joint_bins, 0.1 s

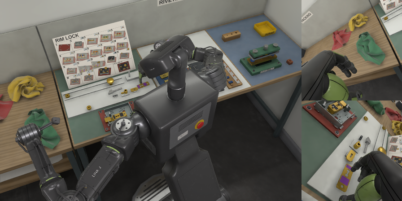R joints 52 45 -60 81 93 -65 -57, 500 -203 867, 0 -3 -100, 19 98 -3, 38, tips 15 12 126, 15 85 127, 6 44 74, -10 40 66, -22 39 60. L joints 87 118 -74 123 95 -63 6, 301 484 1101, 0 -1 -100, -100 0 0, 36, tips 15 -21 125, 24 -72 126, 6 -72 126, -10 -40 66, -22 -39 60. Torso joints 470. Base. Camera -542 517 2169, 53 -38 -76, -60 -80 -2

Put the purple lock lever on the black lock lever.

128 128 128 128 128 128 128 185 128 125 128 128 130 128 128 128 128 128 128 128 128 128 128 128 128 128 128 128 128 128 97 128 128 128 128 128 128 128 128 128 128 128 128 128 128 128 128 128 128 128
